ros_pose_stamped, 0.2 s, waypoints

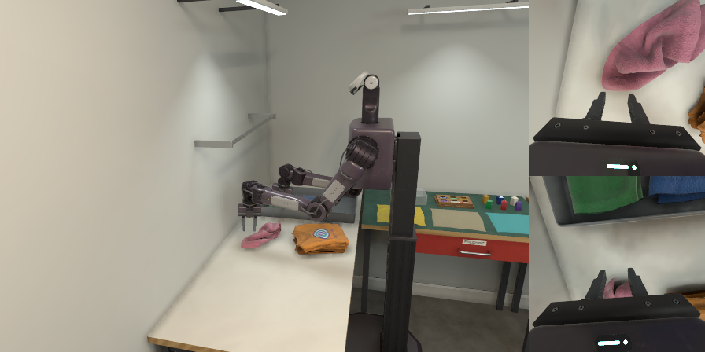R 515 -176 912, 21 0 -98, -98 -3 -21, 39. L 595 100 901, 6 2 -100, -94 -33 -7, 40. Base. Camera 15 1698 1713, 28 -91 -31, -96 -28 -4
right_pose: {position: {x: 0.5151, y: -0.1763, z: 0.9123}, orientation: {x: -0.712, y: 0.694, z: -0.074, w: 0.075}}
right_gripper: {position: 0.0391}
left_pose: {position: {x: 0.5952, y: 0.0996, z: 0.9008}, orientation: {x: -0.815, y: 0.579, z: -0.020, w: 0.026}}
left_gripper: {position: 0.0403}
base: {forward: 0.0000, left: 0.0000, turn_left: 0.000}

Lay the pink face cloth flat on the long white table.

right_pose: {position: {x: 0.5152, y: -0.1765, z: 0.9122}, orientation: {x: -0.712, y: 0.694, z: -0.074, w: 0.075}}
left_pose: {position: {x: 0.6153, y: 0.1044, z: 0.8849}, orientation: {x: -0.847, y: 0.532, z: -0.001, w: 0.005}}
base: {forward: -0.0001, left: 0.0001, turn_left: 0.000}
